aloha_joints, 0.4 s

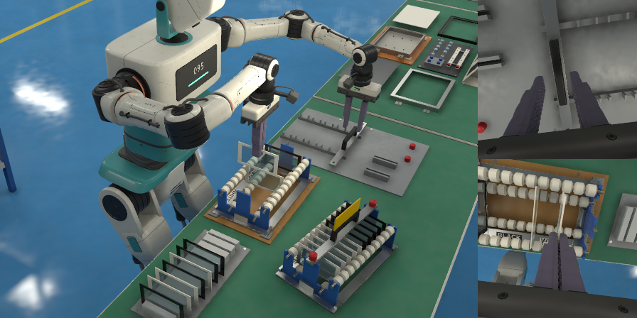R joints 104 20 -87 108 -75 94 -91, 363 -32 205, 0 -1 -100, 0 -100 1, 1. L joints 79 64 -79 87 85 -91 -67, 487 415 89, 0 0 -100, -100 0 0, 37. Torso joints 351. Base. Camera 937 -1163 1116, -39 70 -60, 86 51 3
[1.378, 1.114, -1.376, 1.517, 1.483, -1.587, -1.177, 0.29, 1.811, 0.350, -1.520, 1.891, -1.310, 1.634, -1.587, 0.01, 0.351, 0.000, 0.000, 0.000]

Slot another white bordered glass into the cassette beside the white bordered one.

[1.377, 1.114, -1.376, 1.516, 1.484, -1.586, -1.178, 0.29, 1.753, 0.275, -1.565, 1.863, -1.387, 1.572, -1.553, 0.00, 0.351, 0.000, 0.000, 0.000]
